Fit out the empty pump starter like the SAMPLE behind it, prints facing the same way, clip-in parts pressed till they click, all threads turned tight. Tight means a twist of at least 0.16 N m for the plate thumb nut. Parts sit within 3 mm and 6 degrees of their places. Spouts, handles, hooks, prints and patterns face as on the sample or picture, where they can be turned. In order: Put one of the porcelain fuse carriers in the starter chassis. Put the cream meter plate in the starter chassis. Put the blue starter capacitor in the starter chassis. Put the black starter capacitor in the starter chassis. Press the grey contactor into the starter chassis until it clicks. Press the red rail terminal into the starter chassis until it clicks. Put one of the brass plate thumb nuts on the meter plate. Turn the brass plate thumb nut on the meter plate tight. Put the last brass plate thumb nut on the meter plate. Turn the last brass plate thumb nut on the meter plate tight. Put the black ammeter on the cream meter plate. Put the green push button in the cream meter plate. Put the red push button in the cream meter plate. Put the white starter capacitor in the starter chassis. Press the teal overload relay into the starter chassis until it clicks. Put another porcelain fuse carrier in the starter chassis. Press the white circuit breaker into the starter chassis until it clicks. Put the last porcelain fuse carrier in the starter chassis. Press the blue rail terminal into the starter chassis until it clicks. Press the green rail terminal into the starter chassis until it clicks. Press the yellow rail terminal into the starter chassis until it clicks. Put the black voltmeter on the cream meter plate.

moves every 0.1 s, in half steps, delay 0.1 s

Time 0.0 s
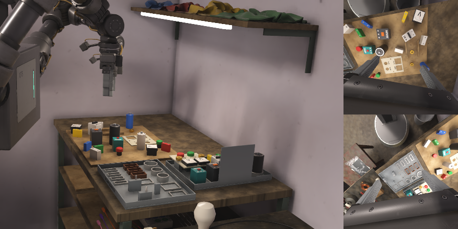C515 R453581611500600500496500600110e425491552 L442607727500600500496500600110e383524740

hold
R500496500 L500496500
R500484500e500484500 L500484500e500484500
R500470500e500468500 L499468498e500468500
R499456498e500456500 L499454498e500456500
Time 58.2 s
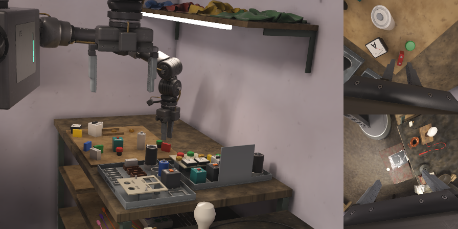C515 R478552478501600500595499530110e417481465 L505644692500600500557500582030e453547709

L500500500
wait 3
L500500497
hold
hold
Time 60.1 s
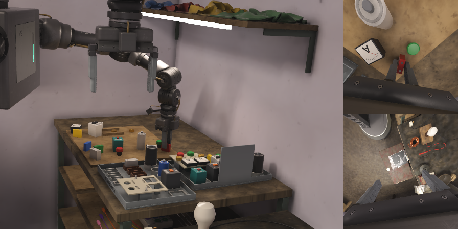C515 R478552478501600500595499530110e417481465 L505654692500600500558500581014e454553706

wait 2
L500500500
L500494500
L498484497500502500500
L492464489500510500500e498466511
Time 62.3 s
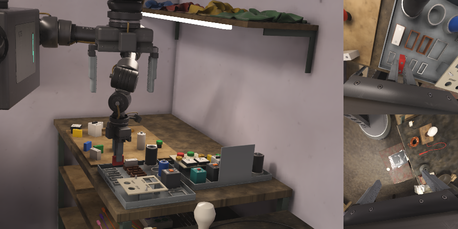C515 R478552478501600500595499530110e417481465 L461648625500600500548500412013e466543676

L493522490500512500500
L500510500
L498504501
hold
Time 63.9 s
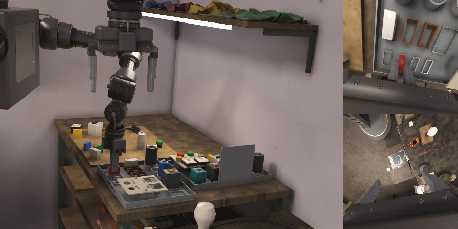C515 R478551478501600500595499530110e417481465 L459655622500600500541500409013e466550672

L500530500
L500534500
hold
hold
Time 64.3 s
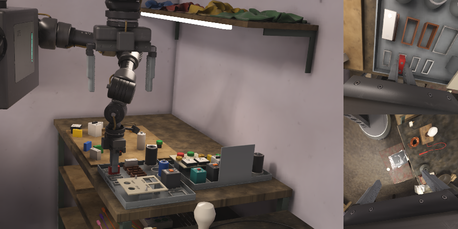C515 R477551478501600500595499530110e417481465 L459655622500600500541500409013e466551672

hold
L500520500
L500508500
L500504500
L500500500500500500510
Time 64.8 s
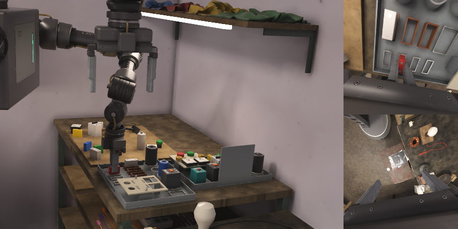C515 R478552478501600500595499530110e417481465 L459655622500600500541500409013e466551672

L500500500500500500508
hold
L500498500
hold
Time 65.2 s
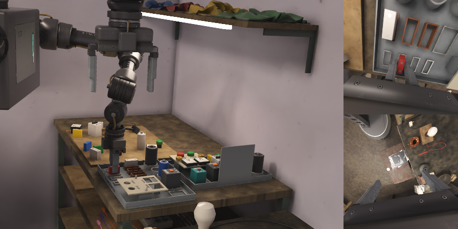C515 R478552478501600500595499530110e417481465 L459655622500600500541500409021e466551672

L500498500
L500496500
L499490498
L498482501e502482499
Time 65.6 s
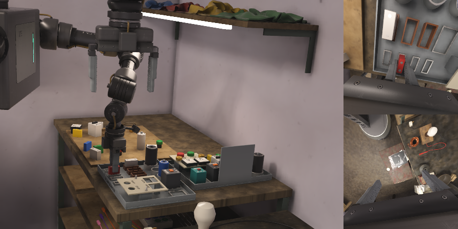C515 R478552478501600500595499530110e417481465 L459655622500600500541500409021e466550672

L499462506500498500500e502464506
L499444516500494500500e500452520
L495442539500488500500e495450544
L491454564500478500519
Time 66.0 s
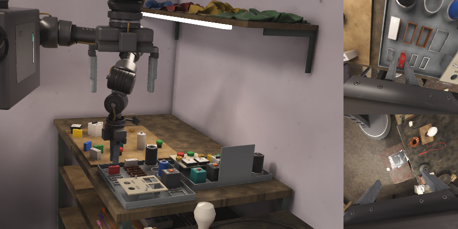C515 R478552478501600500595500530110e417481465 L459646624500600500543500410021e466544674

L488472594500468500500
L487490615500462500500
L485500626500458500500
L483502630501456502500e438496627
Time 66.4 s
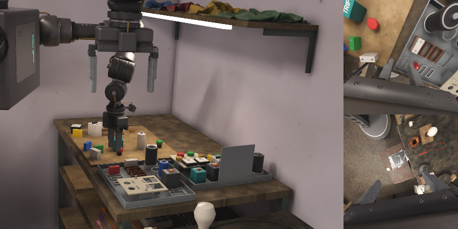C515 R478552478501600500595499530110e417481465 L456641644500600500563500422040e462538692

L484502628501456502500e427494623
L484500625500456500500e412510626
L484500625500458500500
L483502630500458500500
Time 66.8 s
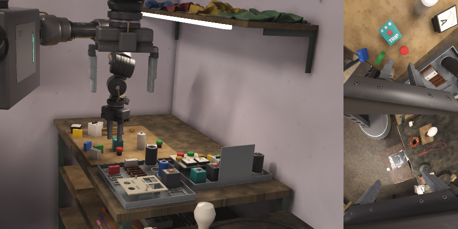C515 R478552478501600500595499530110e417481465 L453641670500600500584500445040e447539718

L485506629500458500500
L485508629500456500500e386512584
L485512626503456500500e390518570
L484516628503456500500e400518553
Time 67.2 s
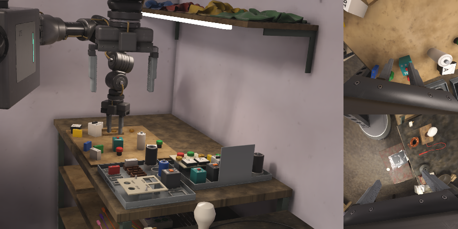C515 R478552478501600500595499530110e417481465 L450642696500600499596500473040e424540738

L485518629500456500500e409508542
L484522628500456500500
L485520626502458499500
L486520621502458499500
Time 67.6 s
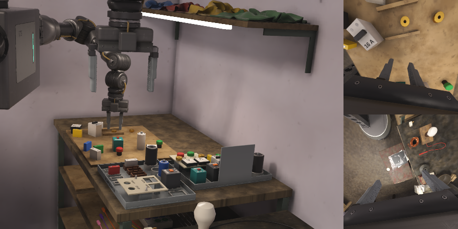C515 R478552478501600500595499530110e417481465 L447646719500600499600500500040e405543748

L488516607502464499500
L490510583500472500500
L493506553500482500500
L498502527502490499500
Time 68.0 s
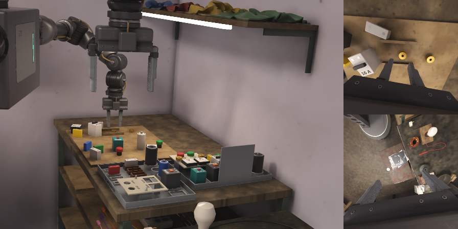C515 R478552478501600500595499530110e417481465 L444649741500600499597500525040e395544750

L500500510503496500500
L500500503
hold
hold
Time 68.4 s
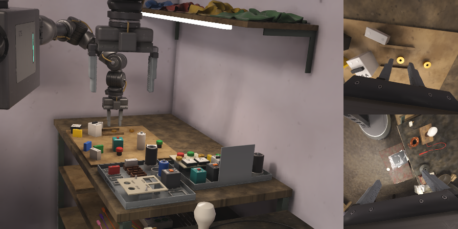C515 R478552478501600500595499530110e417481465 L444649745500600500595500530040e394544751

hold
L500510500
L500520500
L498532501
L500536500
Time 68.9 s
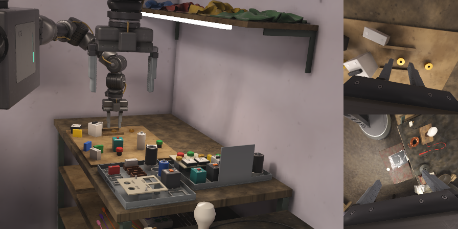C515 R478552478501600500595499530110e417481465 L444651745500600500595500530040e395545750

L500530500
L500514500500500500471
L500504500
hold
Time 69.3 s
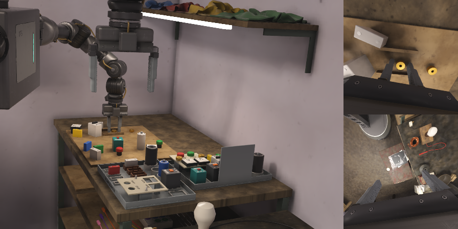C515 R478552478501600500595500530110e417481465 L444657745500600500595500530028e398547749

hold
L500498500
L500492500
L500480497
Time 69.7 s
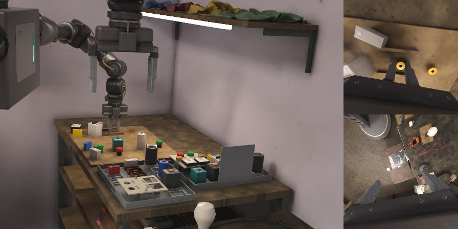C515 R478552478501600500595499530110e417481465 L444657745500600500595500530022e398547749

L503456488500498500500
L507434472500496500500
L513430445500490500500
L519438416500486500500
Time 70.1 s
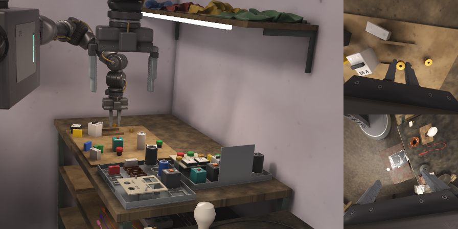C515 R478552478501600500595500530110e417481465 L445647741500600500595500532022e395545750

L526462392500482500500
L531482379498480501500
L532496373498478501500e585502470
L531500371498478501500e595502460
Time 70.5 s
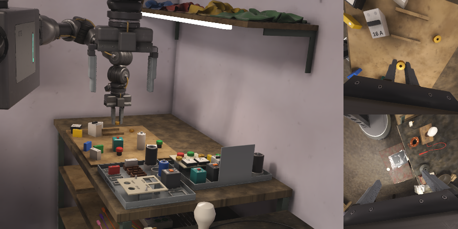C515 R478552478501600500595499530110e417481465 L450640719500600500590500544022e403543748

Re502504499 L531500371498478501500e601502451
L529500373500478500500e604508442
L529500373500478500500e602508436
L531500371499478498500e602508423
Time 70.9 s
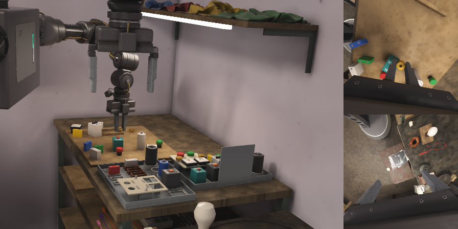C515 R478552478501600500595499530110e417481465 L456640693500600501582500557022e423544739

L530500374500478500500e599508415
L532498373498478501500e593510407
L529500373498478501500e587510399
L529500373499478498500e579506392
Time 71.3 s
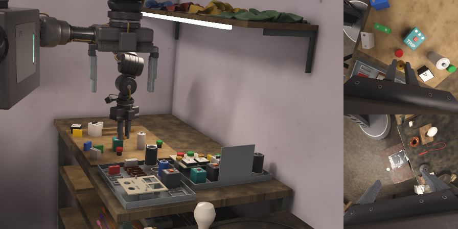C515 R478552478501600500595499530110e417481465 L463640667499600500572500569022e443546721

L529498373499478498500e575490381
L531500371500478500500e567490377
L532500373500478500500e554500379
L530502374500478500500e542510380
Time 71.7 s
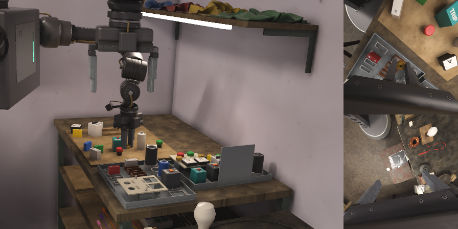C515 R478552478501600500595499530110e417481465 L469641641500600501561500579022e459545698

L530504374499478498500e532512383
L529506373499478498500e524516379
L529506375499480498500e515514381
L527508379500480500500e506514382
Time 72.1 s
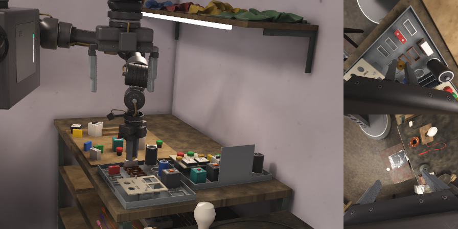C515 R478552478501600500595499530110e417481465 L475642615500600500548500588022e466548672

L526506392500482500500e499512393
L522504413499486498500e497508410
L513502448499492498500
L505502474499494498500
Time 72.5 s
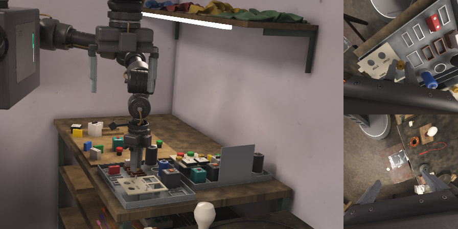C515 R478552478501600500595499530110e417481465 L480643596500600500538500593022e467550650

hold
L500500500
hold
hold
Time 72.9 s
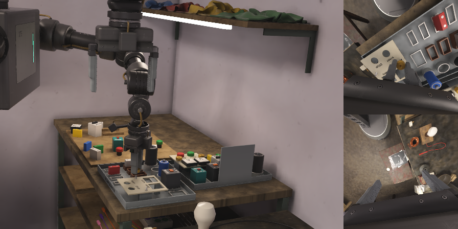C515 R478552478501600500595499530110e417481465 L481643593500600500535500594022e467550647

L500504500
L498508501
L498510501
L500510503
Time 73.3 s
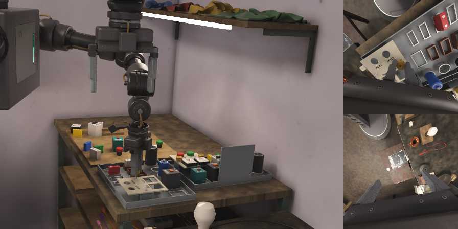C515 R478552478501600500595499530110e417481465 L480644593500600500536500593022e467551647

L501510502
L500508500
L500510500
L500510500
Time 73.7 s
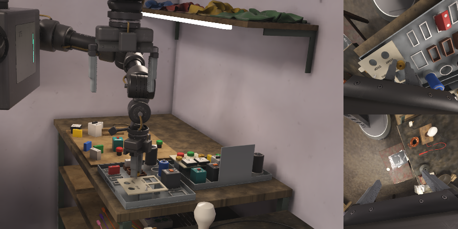C515 R478552478501600500595499530110e417481465 L481646593500600500536500593022e466552647

L500508500
hold
hold
hold
L500502500500548500500
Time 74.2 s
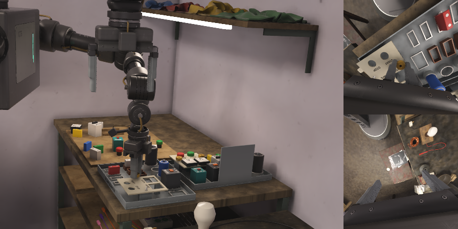C515 R478552478501600500595499530110e417481465 L481647593500600500535500593022e466553646

L500502500500594500500
L500502500500620500500e502466486
L499502498500620500500
L499502498500620500500
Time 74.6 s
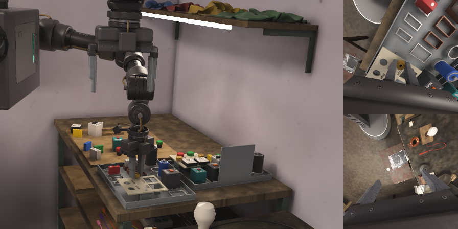C515 R478552478501600500595499530110e417481465 L481647593500600500577500563022e466550645

L499502498500620500500
L499502498500622500500e499466478
L499502498500616500500
L499502498500590500500e500490490
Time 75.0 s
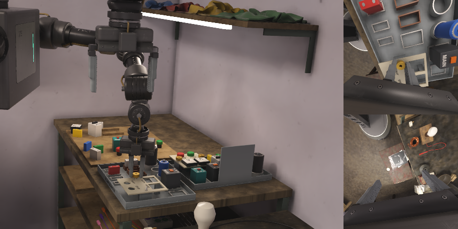C515 R478552478501600500595499530110e417481465 L481647593500600500599500484022e466543642

L499502498500560500500
L499502498500542500500
L499502498500540500500e500502497
L499502498500540500500e501512504
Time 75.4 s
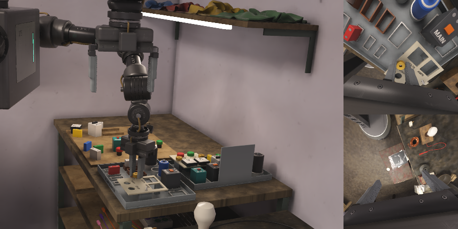C515 R478552478501600500595499530110e417481465 L481647593500600500581500441022e466541640

L499502498498544501500
L499502498498570501500e502500499
L499502498500600500500e501498494
L497502500500616500500e499500498
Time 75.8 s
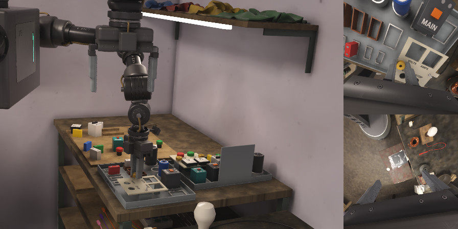C515 R478552478501600500595499530110e417481465 L481647593500600500552500414022e466541641

L497502500500620500500e500502500
L497502500500620500500e502502499
L497502500498620501500e503502500
L497502500500622500500e502504499
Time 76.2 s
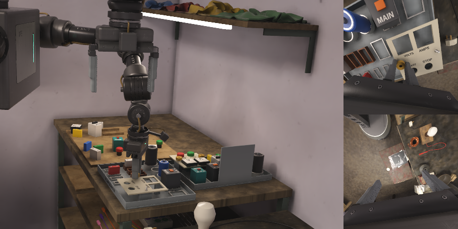C515 R478552478501600500595499530110e417481465 L481647593500600500472500404022e466541640

L497502500500622500500e502504499
L497502500498620501500e500502503
L498502501500618500500e502500499
L498502501500622500500e501504502
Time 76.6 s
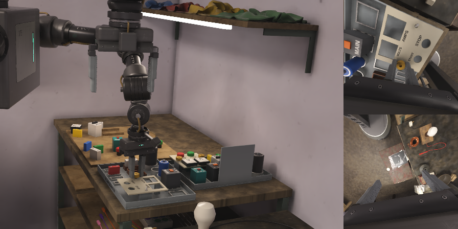C515 R478552478501600500595499530110e417481465 L481647593500600500410500457022e466541640

L498502501500622500500e501502502
L498502501500620500500e502500499
L498502501501618502500e500504497
L500502500500620500500
